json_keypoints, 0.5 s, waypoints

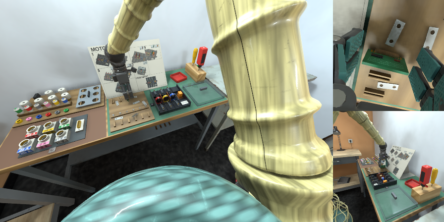R 711 94 52, 0 -1 -100, -99 -15 0, 76. Camera 128 -18 482, 66 -15 -74, -22 -98 0
{"arm": {"points": [710.8, 94.7, 172.4, 758.2, 101.4, 52.3, 662.9, 86.6, 52.6]}}

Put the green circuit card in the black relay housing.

{"arm": {"points": [709.3, 95.8, 171.7, 734.0, 98.7, 51.8, 686.1, 91.2, 51.5]}}
